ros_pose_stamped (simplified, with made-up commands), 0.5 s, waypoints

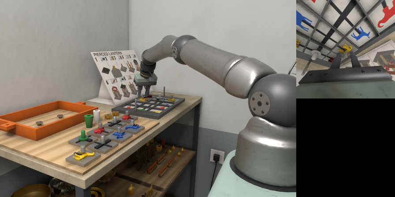R 664 -523 44, 29 -24 -93, 64 77 1, 30. Base. Camera 52 559 328, 46 -86 -24, -88 -47 1
pose: {position: {x: 0.6635, y: -0.5232, z: 0.0437}, orientation: {x: 0.337, y: 0.922, z: -0.063, w: 0.183}}
gripper: {position: 0.0301}
base: {forward: 0.0000, left: 0.0000, turn_left: 0.000}

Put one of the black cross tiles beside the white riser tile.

pose: {position: {x: 0.6606, y: -0.5136, z: 0.0775}, orientation: {x: 0.337, y: 0.921, z: -0.063, w: 0.183}}
gripper: {position: 0.0364}
base: {forward: 0.0005, left: 0.0000, turn_left: 0.000}
